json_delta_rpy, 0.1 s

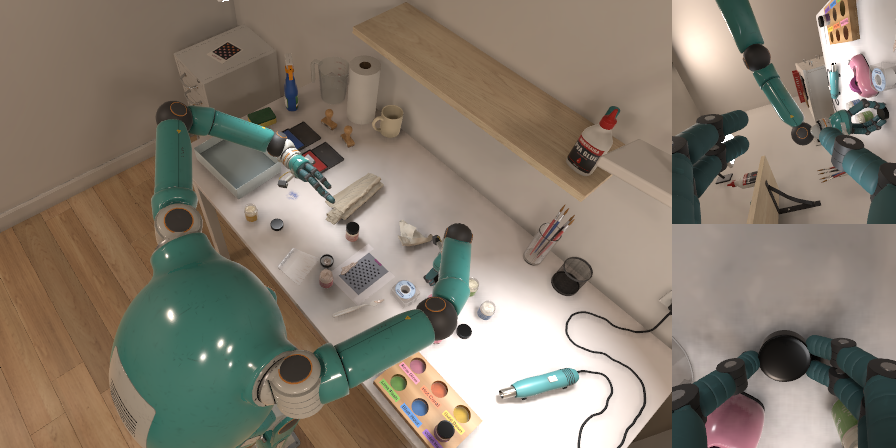R 649 -175 17, 0 0 -100, 97 -26 0, 35, tips 0 -27 145, 12 25 146, -12 25 147. L 469 150 258, 0 -100 0, 34 0 -94, 57, tips 0 38 146, 12 -36 147, -12 -36 147. Base. Camera -59 -478 1305, 38 42 -82, 77 -64 3

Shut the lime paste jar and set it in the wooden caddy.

{"right": {"grip": 0.15, "thumb": {"thumb_x": 0.0, "thumb_y": -5.2, "thumb_z": 2.8}, "index": {"index_x": 0.0, "index_y": 3.9, "index_z": 1.9}, "middle": {"middle_x": 0.0, "middle_y": 3.5, "middle_z": 1.7}}}
